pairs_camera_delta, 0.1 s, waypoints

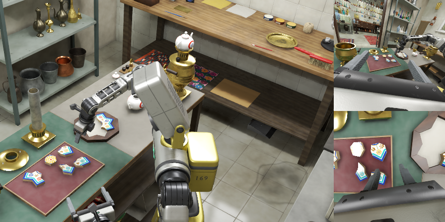R -407 122 2009, -33 69 65, 38 -53 76, 53. L -272 289 1440, -45 -52 72, 89 -22 40, 110. Base. Camera 1461, 9 -79 -60

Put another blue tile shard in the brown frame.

R: position x=-18 y=+61 z=-63 rotation rx=-0.7 ry=-1.8 rz=-14.8 | L: position x=+0 y=+0 z=+0 rotation rx=+0.0 ry=+0.1 rz=+0.0 | base forward=+0 left=+0 turn_left=+0.0
